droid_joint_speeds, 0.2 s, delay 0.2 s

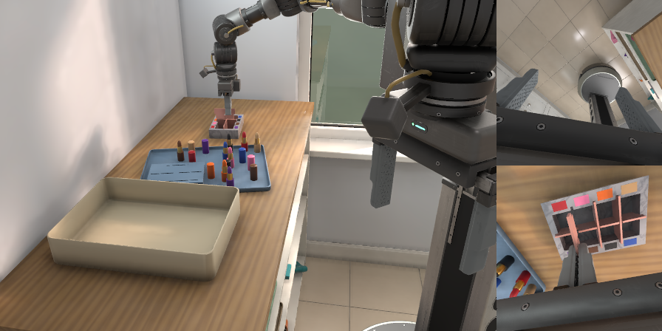R joints 81 88 -111 68 -62 10 -75, 286 -759 948, 0 -1 -100, -53 -85 1, 2. L joints 132 35 -134 83 -78 35 128, 562 394 1260, 0 0 -100, 0 -100 0, 110. Torso joints 866. Base. Camera 868 658 1519, -37 -81 -46, -90 43 -3

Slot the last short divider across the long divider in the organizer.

[-0.13, -0.07, -0.07, -0.06, 0.18, 0.08, 0.05, 1.00, 0.00, 0.00, 0.00, 0.00, 0.00, 0.00, 0.00, 0.00, 0.000, 0.000, 0.000, 0.00]
